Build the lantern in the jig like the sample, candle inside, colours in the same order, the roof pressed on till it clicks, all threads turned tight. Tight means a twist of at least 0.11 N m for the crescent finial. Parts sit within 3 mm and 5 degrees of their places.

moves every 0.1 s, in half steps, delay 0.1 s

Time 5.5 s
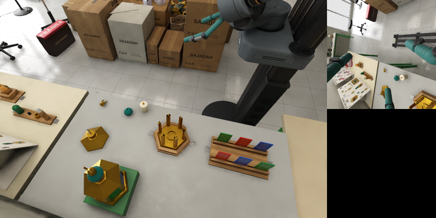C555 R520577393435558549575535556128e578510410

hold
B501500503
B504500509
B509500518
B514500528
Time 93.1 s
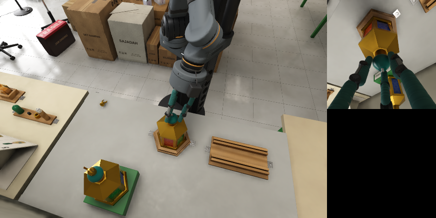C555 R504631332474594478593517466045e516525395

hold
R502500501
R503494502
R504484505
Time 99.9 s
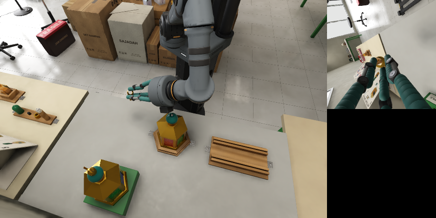C555 R467627356422549539560576525022e517544365

R546468469525482520500
R546468469525482520500
R546466469527480521500
R546466469527480521500
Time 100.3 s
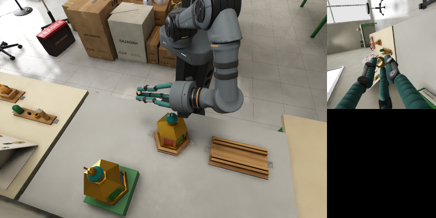C555 R478620349411529536544577547022e532551359

R549468468527480521500
R546468469527482521500
R546468469527482521500
R547468467527482521500
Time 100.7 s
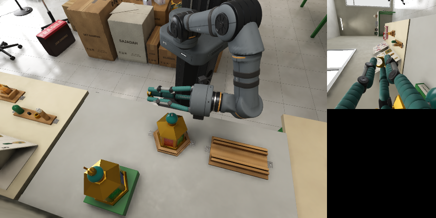C555 R489612342404509526525571566022e545558356

R548472465527480521500
R546480466527480521500
R544496468525482520500
R542516471522484520500
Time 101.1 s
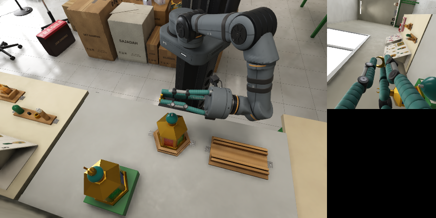C555 R500607335401490512504559581022e557564356

R533538477517486514500
R517550485510492507500
R506544495505496503500
R501532498
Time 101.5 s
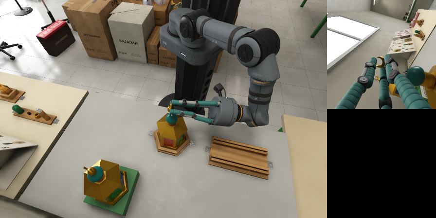C555 R506616331402480503492550587022e565577354

R501516498
hold
hold
hold
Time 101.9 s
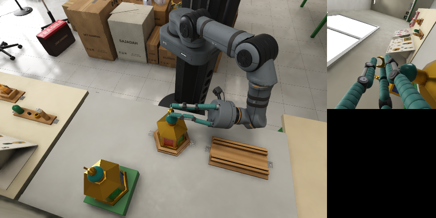C555 R506619330402480502492549587022e566581353

R500502500501500498500
R502506501500500493500
R504508501501500488500
R504510501500500490500
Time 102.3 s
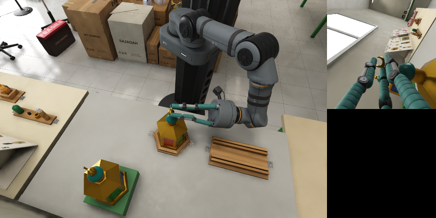C555 R506620331401483502493549587022e566580353

R502510501
R500510500
R500508500
R500510500501500498500
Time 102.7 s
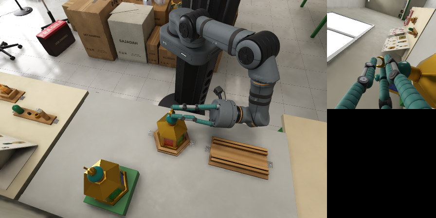C555 R507622331401486502495549587022e566579354

R498508499
R498506499
hold
R499502497500500500500
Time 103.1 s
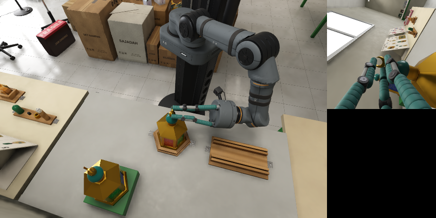C555 R507622331401486502494549587022e567580354

R498502499
hold
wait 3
R500500500
hold
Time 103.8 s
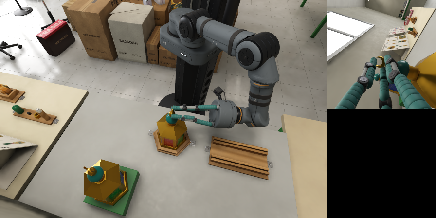C555 R507622331401486502494549587022e567580354

hold
hold
R498500499500500500515
hold
hold
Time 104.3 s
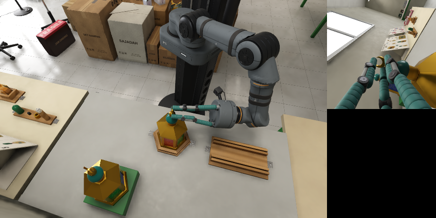C555 R507622331401486502494549587023e567580354

hold
hold
hold
R502500501
R510502500
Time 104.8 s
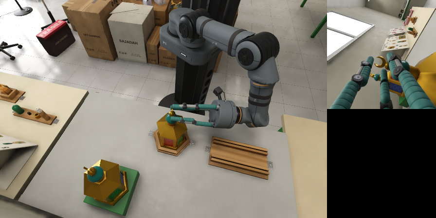C555 R507622331401486502494549587037e566580354

R523504499501500498500
R529502501503498492500
R532498503509494484500
R522494503513488477500
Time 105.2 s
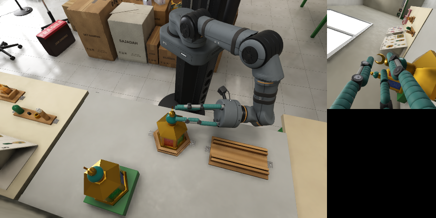C555 R512623331400490500495548588037e569579355

R509490504514486473500
R500490507514488469500
R498490506516488467500
R498488506516486470500
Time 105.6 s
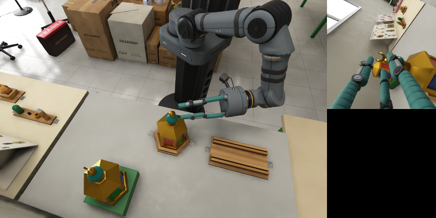C555 R514621332401512489495538592037e569563363

R499488504516486470500
R498490503516486470500
R496490502516488470500
R493490503516488470500
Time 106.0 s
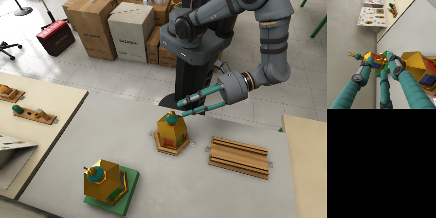C555 R513618332409536481491528596037e560546373

R493490503516486470500
R494490501516486470500
R494490501516486470500
R493490500516486470500
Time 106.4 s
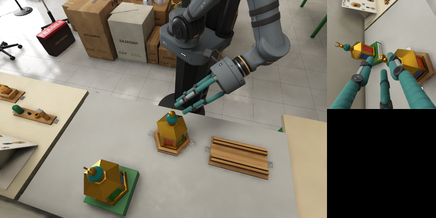C555 R512616333422558478486518597037e547533383

R491492499516486470500
R491494499516486470500
R491494499516486470500
R491494499516486470500
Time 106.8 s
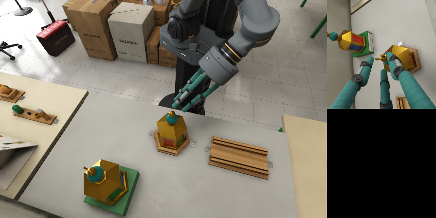C555 R510614333440577479478510597037e532527392

R490496498516486470500
R491496496514486469500
R491498496514486469500
R489498495516486470500
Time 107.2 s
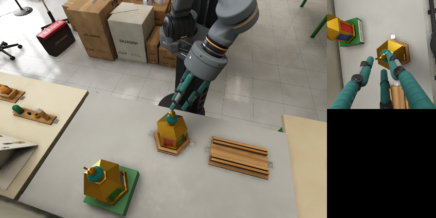C555 R508613332461591484469504595037e521525397

R489498495516484470500
R490500493514484469500
R489500495514486469500
R489500495514486473500
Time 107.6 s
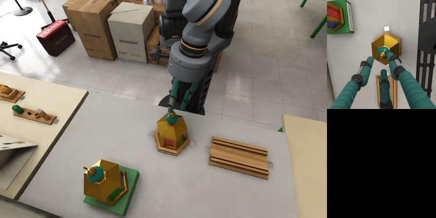C555 R506613331485599493459501591037e512526395

R491500496512486476500
R494500498507492483500
R497500501503498492500
hold
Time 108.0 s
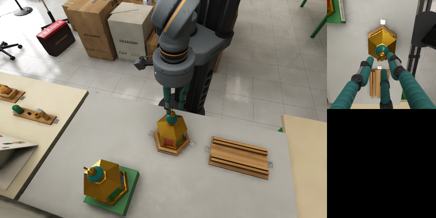C555 R504613331501600500453501588037e505528389

hold
R500504500
R499508502
R498514503
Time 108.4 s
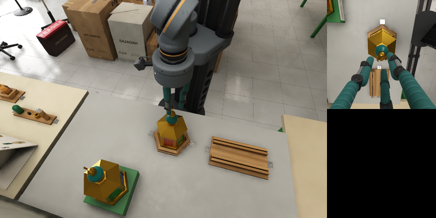C555 R504613331501600500453500588037e504528389

R499520502
R500534500502502501500
R498544499
R501538498500502500500
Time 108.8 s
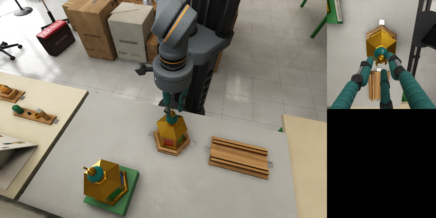C555 R504619331500600501453499588037e504529388

R500526500498502499463
R500514500
hold
hold
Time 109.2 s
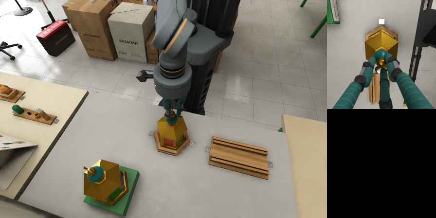C555 R503625331501600500454500589025e504530386

R500500500
hold
hold
R500500500502522501500
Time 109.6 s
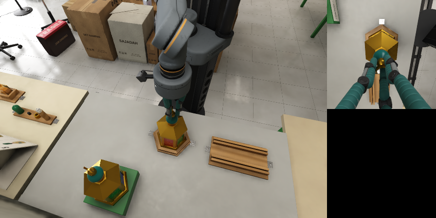C555 R503625331501600500454500589020e504530386

R500500500502548501500
R500500500502574501500
R500500500502594501500
R500500500502602501500
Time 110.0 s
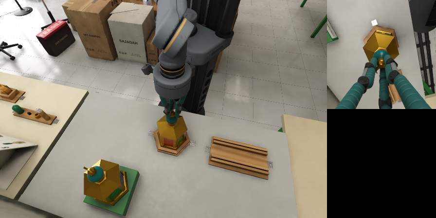C555 R503625331501600500496500600020e505529386

R500500500503604499500
R500500500504606501500
R502500501504606501500
R502500501503604499500
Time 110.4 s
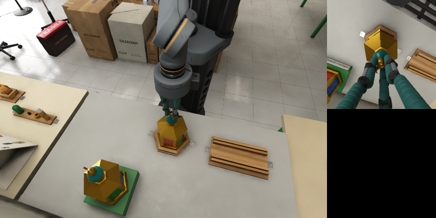C555 R503625331500600499569500572020e507529386

R502500501503604499500
R500500500504604498500
R500500500504606498500
R502500501502604497500
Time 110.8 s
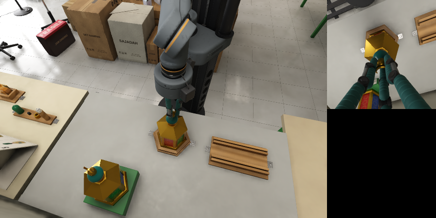C555 R503625331500600500600500501020e509528386

R502500501501604498500
R502500501502606497500
R500500500502604497500
R503500499502604497500e516502494
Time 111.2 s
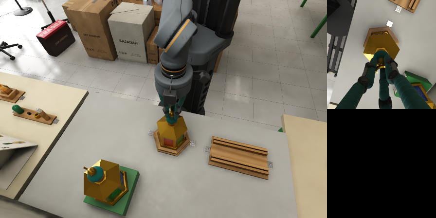C555 R503625331499600500570500428020e512528386

R503500499502604497500
R503500499501606498500
R501500498499604497500
R501500498499604497500
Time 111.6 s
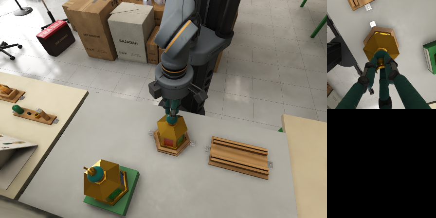C555 R503625331499600501497500400020e516529385

R501500498499604497500
R501500498499604497500
R501500498499604497500
R499500497499604497500
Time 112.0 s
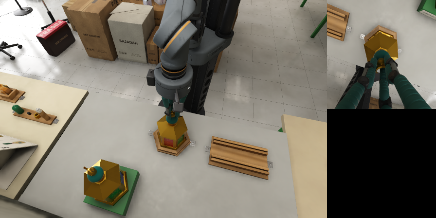C555 R504625331500600501426500433020e518529384

R499500497498600499500
R499500497500582500500
R499500497500560500515
R499500497500532500500
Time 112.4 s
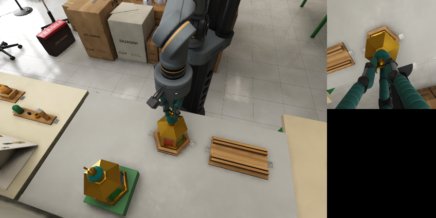C555 R504625331501600501400501495020e520530384

R498500499500512500500
hold
hold
hold
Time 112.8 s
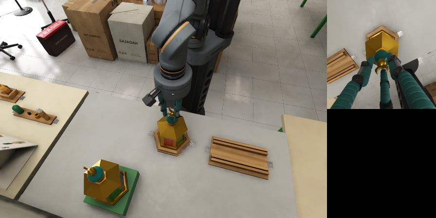C555 R503625331501600501400501505035e520530383

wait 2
R500500500497478501500
R500500500497452501500
R502500501500426500500
R500500500500404500500
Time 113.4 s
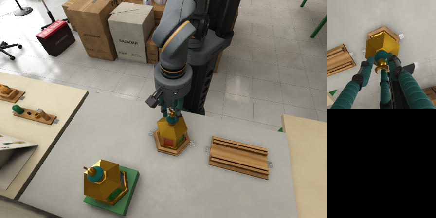C555 R504625331500600500401500487035e520530384

R498500499500396500500
R500500500498396499500
R500500500498394499500
R499500502498394499500
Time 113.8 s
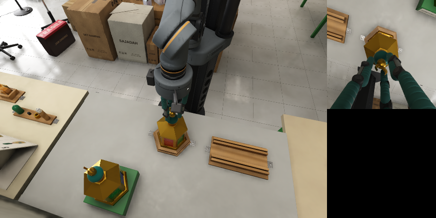C555 R504625331500600501437501422035e517529384

R500500500498394499500
R500500500498396499500
R500500500498396499500
R500500500498394499500
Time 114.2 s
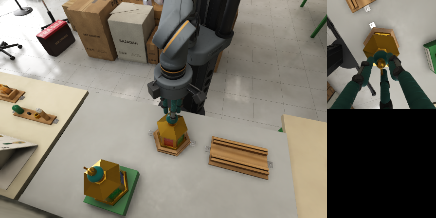C555 R504625331500600500513500401035e515529385

R500500500498396499500
R500500500500396500500
R500500500500394500500
R500500500498394499500
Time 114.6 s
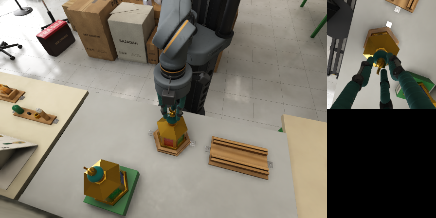C555 R504625331500600500581500441035e512529385

R499500502498396499500
R499500502498396499500
R500500500498394499500
R500500500500394500500
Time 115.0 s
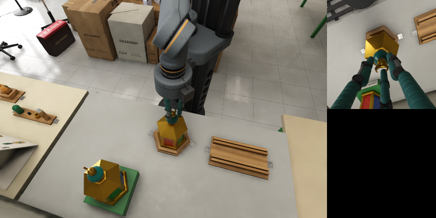C555 R503625331500600500598500518035e509529386

R500500500500396500500
R500500500498396499500e497500501
R500500500498394499500
R501500498498394499500
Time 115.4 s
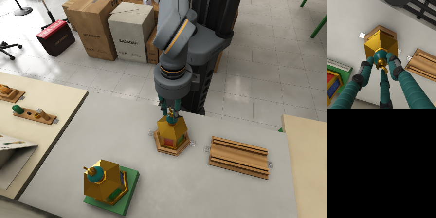C555 R503625331501600500555499584035e507529386

R500500500497394501500
R499500502499398502500
R500500500500418500500
R500500500500440500465
